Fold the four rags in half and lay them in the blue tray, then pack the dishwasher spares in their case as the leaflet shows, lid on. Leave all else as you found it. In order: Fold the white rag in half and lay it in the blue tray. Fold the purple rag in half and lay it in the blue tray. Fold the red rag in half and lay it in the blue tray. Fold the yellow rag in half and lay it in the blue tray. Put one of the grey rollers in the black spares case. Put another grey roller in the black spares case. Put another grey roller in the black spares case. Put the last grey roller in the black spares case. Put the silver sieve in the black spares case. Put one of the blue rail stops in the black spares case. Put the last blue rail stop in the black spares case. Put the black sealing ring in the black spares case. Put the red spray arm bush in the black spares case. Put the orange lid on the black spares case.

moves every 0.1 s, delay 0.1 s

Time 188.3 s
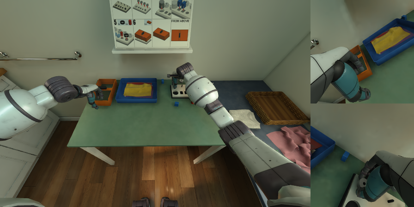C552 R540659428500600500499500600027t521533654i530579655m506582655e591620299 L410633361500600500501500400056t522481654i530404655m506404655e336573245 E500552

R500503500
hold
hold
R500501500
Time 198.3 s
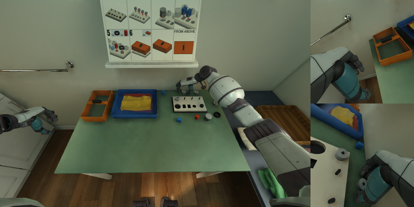C552 R559665415504599511407500537052t521522654i530594655m505595655e614609296 L362630319500600500526500404056t522481654i530404655m506404655e333502212 E500552

hold
Rt500503500i500498500m500497500
Rt500506500i500495500m500494500
hold
Rt500505500i500495500m500494500
Rt500505500i500494500m500494500
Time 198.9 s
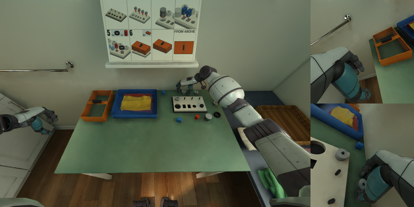C552 R559665415504599511407499537043t522527654i530592655m505589655e614609296 L362630319500600500526500404056t522481654i530404655m506404655e333502212 E500552

Rt500505500i500494500m500494500
Rt500505499i500493499m500494499
Rt500506499i500492499m500494499
Rt499500500m500499500
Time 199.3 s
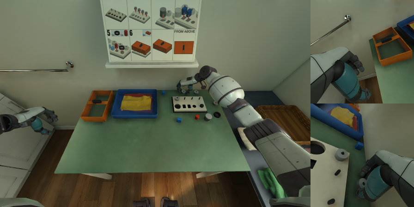C552 R559665415504599512407499537032t522532654i530588655m505582655e614609296 L362630319500600500526500404056t522481654i530404655m506404655e333502212 E500552

Ri500495500
Ri500495500
Ri500495500
Ri500493499
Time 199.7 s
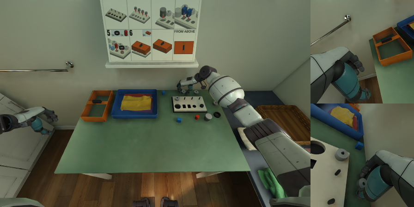C552 R559665415504599512407499537032t521531654i530584655m505582655e614609296 L362630319500600500526500404056t522481654i530404655m506404655e333502212 E500552

Ri500493499
Ri500493499
Rt500505499i500497499m500498499
Rt501511498i500495499m501496499
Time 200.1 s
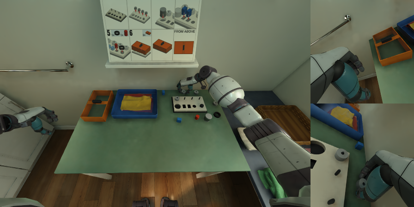C552 R559665415504599512407499537030t521531654i530580655m505582655e614609296 L362630319500600500526500404056t522481654i530404655m506404655e333502212 E500552

Rt502516496i500492497m501495498
Rt501516496i500490497m500494498
hold
Rm500493498
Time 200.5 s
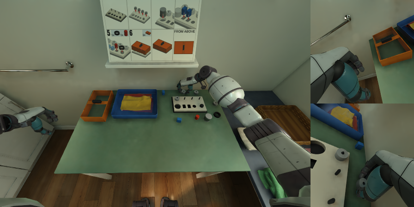C552 R559665415504599512407500537027t522534653i530580654m505582655e614609296 L362630319500600500526500404056t522481654i530404655m506404655e333502212 E500552

hold
hold
R501498499
R501495499
R501489500t500512497i499492498m501494498
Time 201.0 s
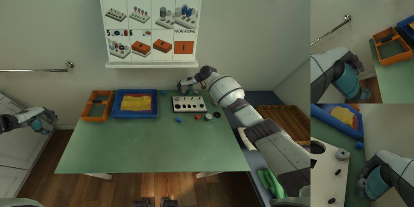C552 R559664415504599511407500537026t522534653i530580654m505582655e614609295 L362630319500600500526500404056t522481654i530404655m506404655e333502212 E500552

R500484500500501500500t500510498i499493498m501495498
R500480498500502500500
R499478495500503500500e511493497
R499478492500506500500
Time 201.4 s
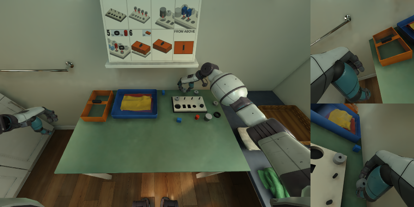C552 R559656414505599512408500539027t521533653i530579654m506581655e617606295 L362630319500600500526500404056t522481654i530404655m506404655e333502212 E500552

R499480489500509500500
R498486486500512500500t501512497
R498490485500515500500t501514497i500492498m500494498
R497495485500516500500t501515496i500491498
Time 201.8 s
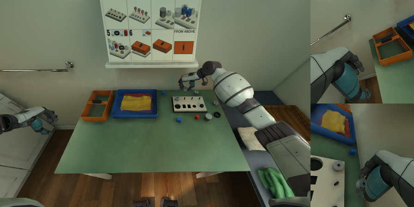C552 R558650409507599511416500554027t521533653i530579654m506581655e623606289 L362630319500600500526500404056t522481654i530404655m506404655e333502212 E500552

R497498486500516500500
R497499487500515500500
R496499487500515500500
R497500487500516500500
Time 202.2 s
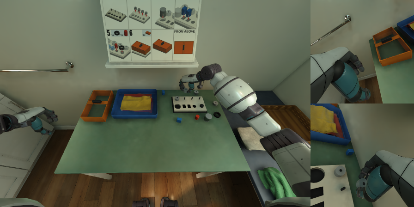C552 R557649403509599509430500571026t522534653i530579655m505581655e626609283 L362630319500600500526500404056t522481654i530404655m506404655e333502212 E500552

R497500487500516500500
R497501486500516500500
R497501487500515499500
R497502488500514499500
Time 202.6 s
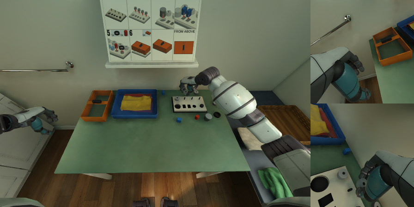C552 R556649397510599506448500585026t522534653i530579655m505581655e626613278 L362630319500600500526500404056t522481654i530404655m506404655e333502212 E500552

R497502490500512500500
R497503492500510500500
R498503494500508499500
R498504495500506499500t501512497i499492498
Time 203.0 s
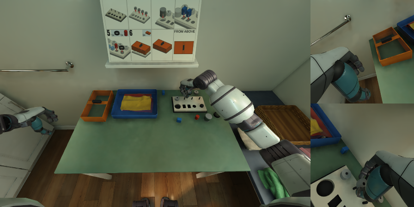C552 R555650394511599505462500592026t522534653i530579655m505581655e625616275 L362630319500600500526500404056t522481654i530404655m506404655e333502212 E500552

R499505496500504500500t500510498i499494499m501495499
hold
R500501500i500494498
Rm500495498
